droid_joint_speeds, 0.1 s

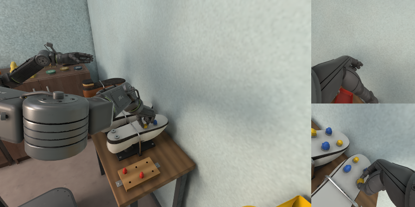R joints 92 60 -110 106 52 -51 65, 557 -272 135, -2 1 -100, 100 -2 -2, 3, tips 12 30 103, 13 52 105, 6 38 53, -8 34 48, -18 34 44. L joints -4 38 4 134 38 -37 96, 497 202 301, 51 -85 -9, -86 -52 2, 81, tips 13 10 103, 18 -89 104, 3 -89 105, -11 -90 102, -24 -88 86. Torso joints 751. Base. Camera 238 -736 592, 53 66 -53, 79 -61 3

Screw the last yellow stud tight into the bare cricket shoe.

[0.09, -0.32, -0.11, -0.10, 0.07, -0.75, 1.03, 1.00, 0.000, 0.000, 0.000, 0.000, 0.000, 0.000, 0.000, 0.000, 0.000, 0.000, 0.000, 0.000, 0.000, 0.000, 0.000, 0.00, 0.00, 0.00, 0.01, -0.01, -0.01, 0.00, 0.00, 0.000, 0.000, 0.000, 0.000, 0.000, 0.000, 0.000, 0.000, 0.000, 0.000, 0.000, 0.000, 0.000, 0.000, 0.000, -0.001, 0.000, 0.000, 0.00]
